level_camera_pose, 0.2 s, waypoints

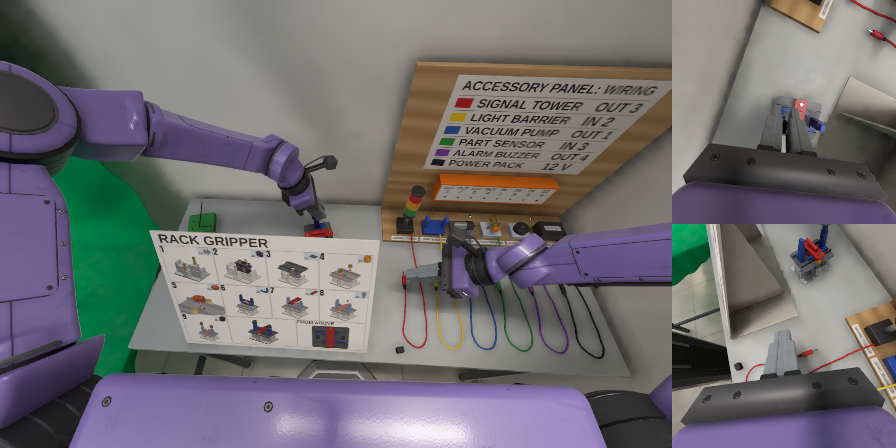R 169 550 219, -69 71 17, 24 0 97, 0. L -43 570 399, 34 94 5, 18 -1 -98, 12. Base. Head 1 58. Camera 1537, 0 84 54, 100 0 0
R542638305431571517524500597000 L489643350534594505518499402012 B500500500 E500500

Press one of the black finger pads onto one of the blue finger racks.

L489644350534594505518499402000
